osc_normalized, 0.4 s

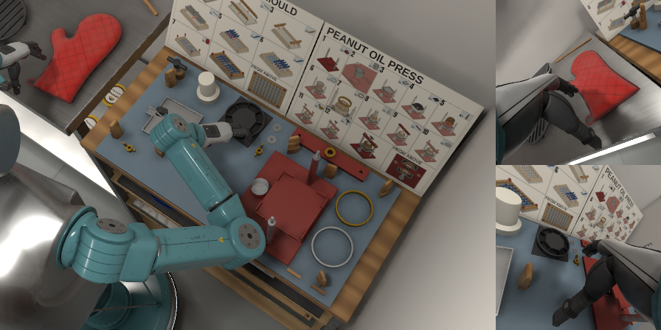R 439 -260 99, 2 0 -100, 72 -69 2, 96, tips 15 -24 116, 21 118 115, 4 120 116. L 415 282 121, 0 0 -100, -100 0 0, 96, tips 15 12 123, 21 -106 124, 4 -106 125. Base. Camera -57 -578 1387, 34 16 -92, 42 -91 -1

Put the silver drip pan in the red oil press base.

[0.066, 0.227, 0.011, 0.004, 0.007, -0.363, -1.00, 0.000, -0.023, -0.009, 0.003, 0.022, -0.011, 0.000, 0.012, -0.004, 0.000, 0.000, 0.000, 0.000, 0.000, 0.000, -1.00, 0.000, 0.000, 0.000, 0.000, 0.000, 0.000, 0.000, 0.000, 0.000, 0.000, 0.000, 0.000]
